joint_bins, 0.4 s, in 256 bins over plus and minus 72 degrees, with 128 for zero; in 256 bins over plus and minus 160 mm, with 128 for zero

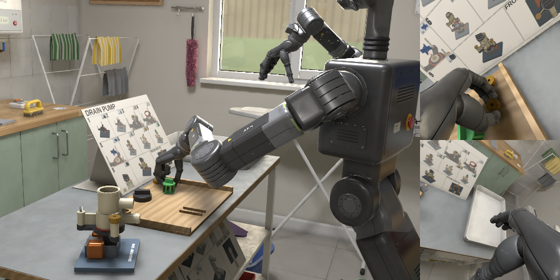R joints 97 51 -59 125 -102 106 -113, 393 -192 369, 0 0 -100, 100 0 0, 96, tips 15 -12 123, 21 106 124, 4 106 125, -13 107 122, -28 104 102. L joints 50 22 -57 81 18 -81 65, 580 141 24, 0 0 -100, -95 -31 0, 18, tips 15 -28 124, 24 -62 125, 6 -62 125, -10 -40 59, -21 -40 53. Torso joints 368. Base. Camera -451 1282 539, 59 -77 -23, -79 -61 4

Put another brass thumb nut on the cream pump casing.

128 128 128 128 128 128 128 255 128 128 128 128 128 128 128 128 128 128 128 128 128 128 128 131 129 129 132 131 123 127 10 128 128 128 128 128 128 128 128 128 127 127 127 128 127 127 128 128 128 128
